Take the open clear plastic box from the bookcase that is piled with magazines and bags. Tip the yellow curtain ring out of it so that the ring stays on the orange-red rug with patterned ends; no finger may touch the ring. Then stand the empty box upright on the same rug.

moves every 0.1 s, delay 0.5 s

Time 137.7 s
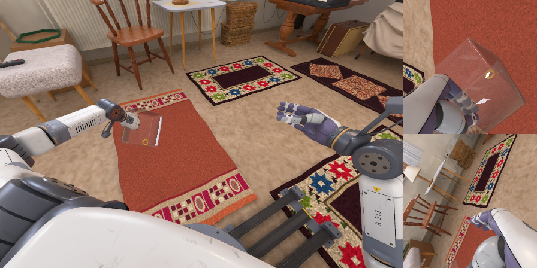C550 R562574332412509548548531582096t515488623i521606624m504606625r487607622l472604602e604619228 L398652392444564553422438493000t515462624i521450626m505451626r488452622l473451609e381580295 E522550

L517518488513496513500
L516518489513496514500
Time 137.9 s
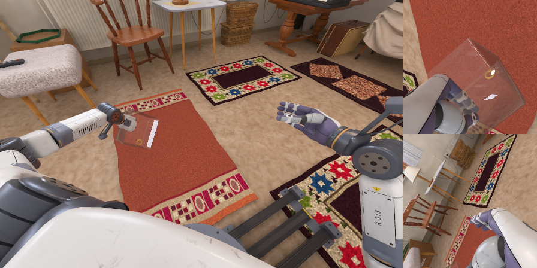C550 R562574332412509548548531582096t515488623i521606624m504606625r487607622l472604602e604619228 L392656393440555557429430493000t514462624i521450626m505451626r488452622l473451609e382583295 E522550

L515518488514496515500l499499500
L515518489514495514500
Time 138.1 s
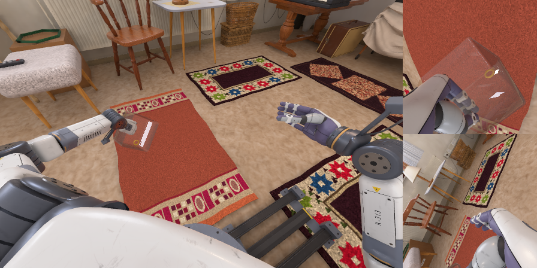C550 R562574332412509548548531582096t515488623i521606624m504606625r487607622l472604602e604619228 L392660392434545561437423488000t514462624i521450626m505451626r488452622l474451608e383587293 E522550

L515517489513496514500
L515516489513496514500
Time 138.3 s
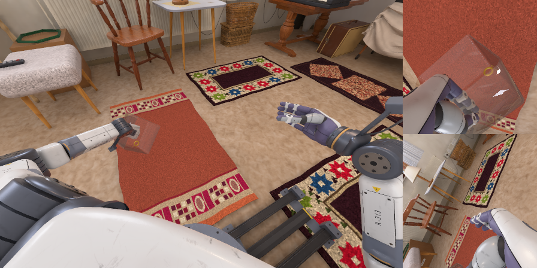C550 R562574332412509548548531582096t515488623i521606624m504606625r487607622l472604602e604619228 L396665389427529562447419476000t514462624i521450626m505451626r488451622l474450608e386594291 E522550

L516512488512497514500
L517509488512498513500
